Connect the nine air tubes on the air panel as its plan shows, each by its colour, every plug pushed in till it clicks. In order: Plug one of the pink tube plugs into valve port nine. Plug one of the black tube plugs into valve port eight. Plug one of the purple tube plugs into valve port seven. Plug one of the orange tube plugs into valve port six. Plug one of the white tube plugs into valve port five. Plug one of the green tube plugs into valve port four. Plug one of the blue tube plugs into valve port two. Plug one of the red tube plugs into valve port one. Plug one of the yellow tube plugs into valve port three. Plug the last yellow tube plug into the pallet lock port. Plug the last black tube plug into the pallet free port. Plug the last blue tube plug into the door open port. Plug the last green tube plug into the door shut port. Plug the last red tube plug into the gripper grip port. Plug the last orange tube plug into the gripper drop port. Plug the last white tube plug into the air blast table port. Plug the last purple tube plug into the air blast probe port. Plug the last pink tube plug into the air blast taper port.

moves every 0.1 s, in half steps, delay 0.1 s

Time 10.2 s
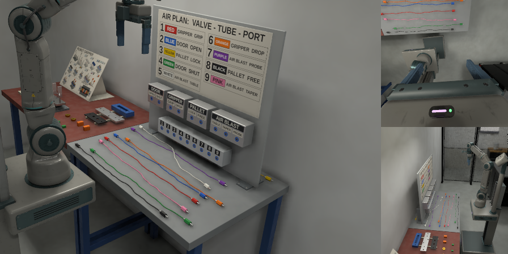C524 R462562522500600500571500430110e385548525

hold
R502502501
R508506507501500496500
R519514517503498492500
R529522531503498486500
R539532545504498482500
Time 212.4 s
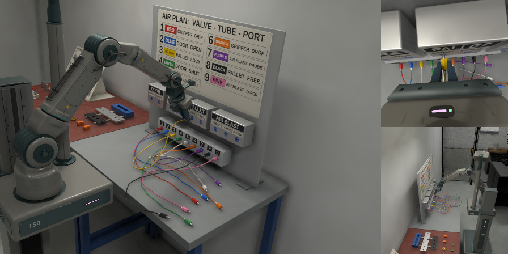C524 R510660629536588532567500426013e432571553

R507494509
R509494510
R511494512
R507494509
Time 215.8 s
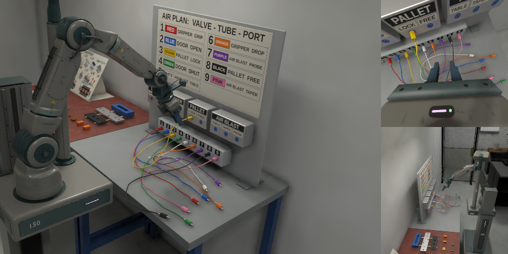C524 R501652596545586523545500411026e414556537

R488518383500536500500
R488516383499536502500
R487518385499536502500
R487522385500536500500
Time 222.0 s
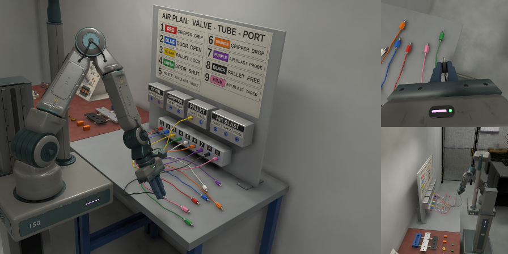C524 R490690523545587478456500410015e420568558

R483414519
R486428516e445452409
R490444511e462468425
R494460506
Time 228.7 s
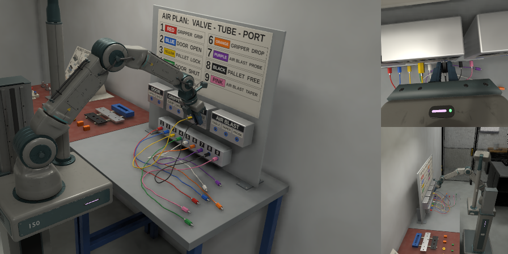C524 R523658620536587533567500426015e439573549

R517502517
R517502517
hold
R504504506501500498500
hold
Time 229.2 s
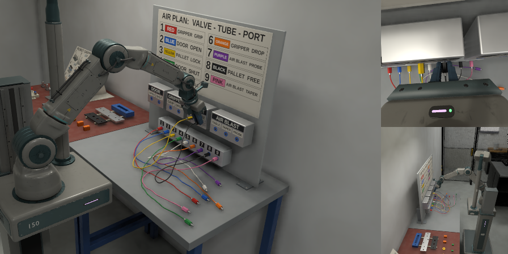C524 R524658620535588532568500426015e440574550

R504502506
R504502506503500499500
hold
hold
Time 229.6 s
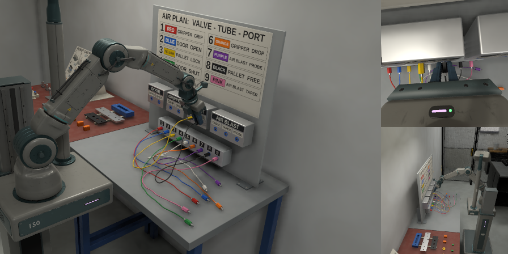C524 R524658620536588533568500426015e439574549

R502502505503500497500
R499502502
hold
hold
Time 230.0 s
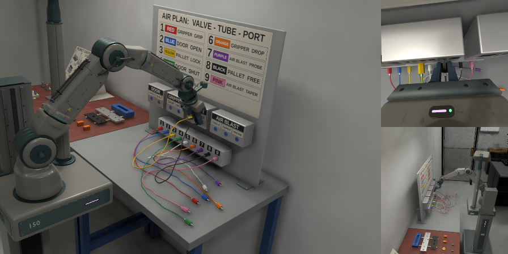C524 R524659620537587534568500426015e439573549

R499500502500500500510
hold
hold
hold
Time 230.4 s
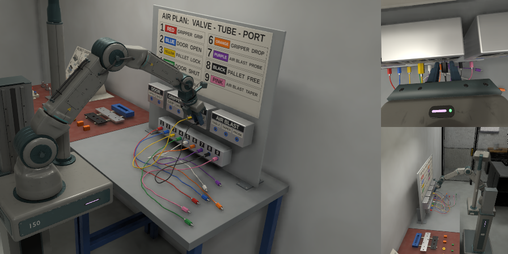C524 R524659620537586534568500426024e439573549

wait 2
R496502499
R492502493503500499500
R491500490
R491498488503502499500
R494498494501500498500
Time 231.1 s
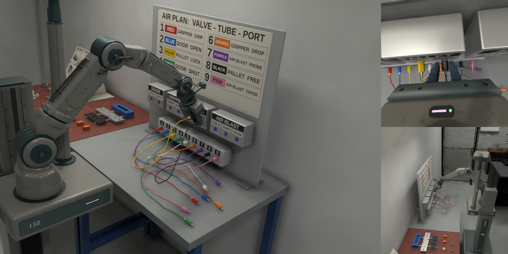C524 R522659619538586535568500426025e438572548

hold
R501500498
hold
hold
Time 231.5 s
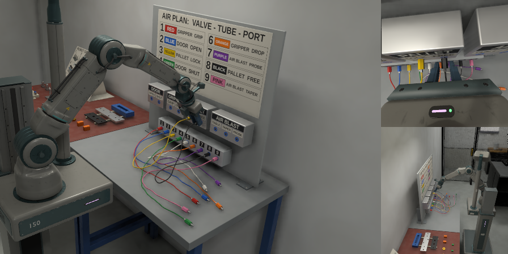C524 R522659619538585535568500426025e437571547

R499500502500500500476
hold
hold
hold
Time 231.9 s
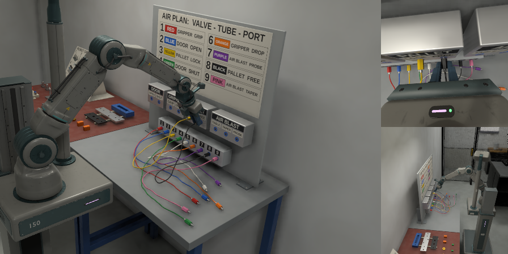C524 R522659619538586535567500426015e437571547

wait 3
R503500503
R506500506
R509500510
R511500510
R513500511
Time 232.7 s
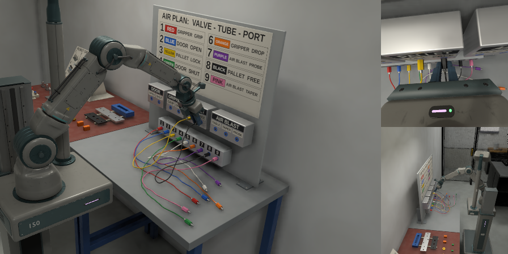C524 R522659619538586534567500426015e438572548

R512500513
R516500514
R517500517
hold
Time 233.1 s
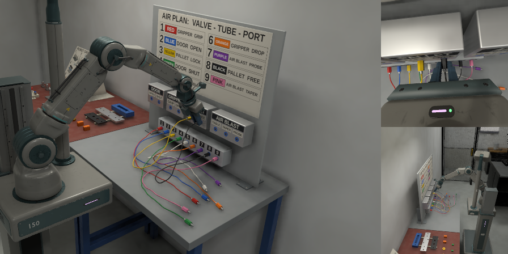C524 R522659619537586534567500426015e438572548

hold
R508500507
R498500499
R497500497
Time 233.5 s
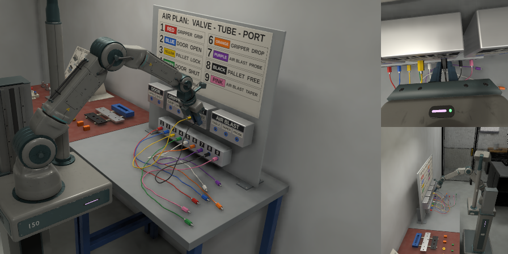C524 R522659619537587534567500426015e438572548

hold
hold
R498498499500500500500
hold
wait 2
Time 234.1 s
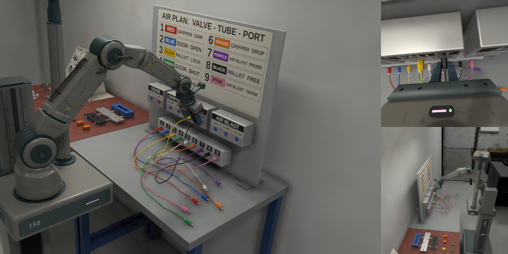C524 R522659619539585535567500426015e437571548

R498498499500500500511
hold
hold
hold
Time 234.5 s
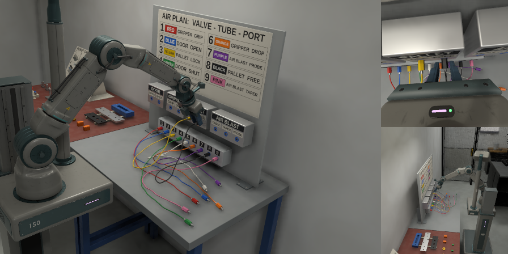C524 R522659619539585535567500426026e437571548

R491488488
R481474476500502500500
R474458453500508500500
R476456436500516500500
R490470426502526501500
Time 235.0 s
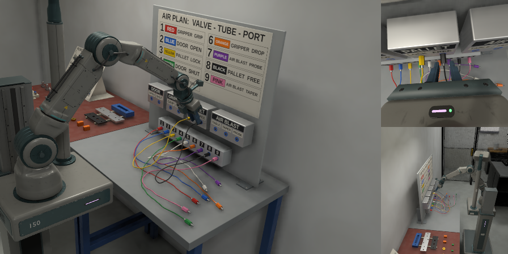C524 R519654615539585534566500425026e433567544

R502490427501534503500
R514506429499540502500
R519512433499540502500
R521514433500540500500
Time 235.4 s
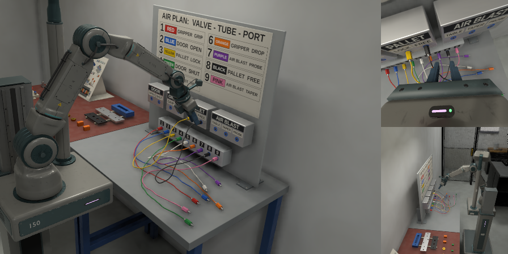C524 R519651600545586525548501412026e426562541

R523516434500540500500
R522518436500540500500
R520518437500540500500
R520522437500540500500
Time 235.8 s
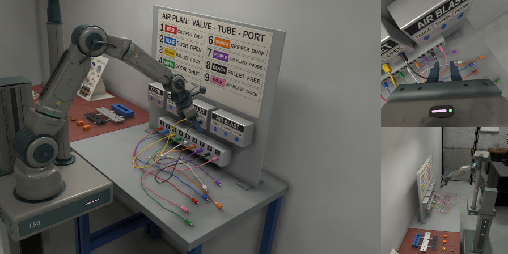C524 R523654587550586512522501402026e424562544

R519526439500540500500
R519530441499540502500
R518534443499540502500
R517538446500540500500
